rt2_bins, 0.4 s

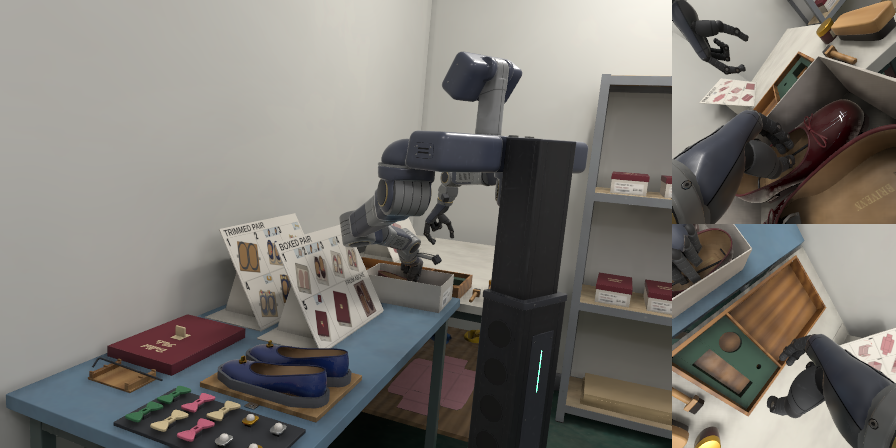R 600 -510 175, -22 -39 -89, 79 46 -39, 58, tips 15 10 124, 24 84 126, 7 83 125, -10 41 66, -22 39 59. L 520 -280 42, 28 -9 -96, -43 88 -21, 7, tips 16 -36 125, 24 -58 126, 7 -58 125, -10 -42 62, -22 -40 55. Base. Camera -835 1096 553, 78 -60 -16, -60 -80 6

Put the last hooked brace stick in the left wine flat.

0 128 128 128 128 128 128 101 128 128 128 128 128 128 128 128 128 128 128 128 128 128 128 127 131 143 128 128 128 238 127 128 128 128 129 128 128 128 128 128 128 131 128 128 131 128 128 128
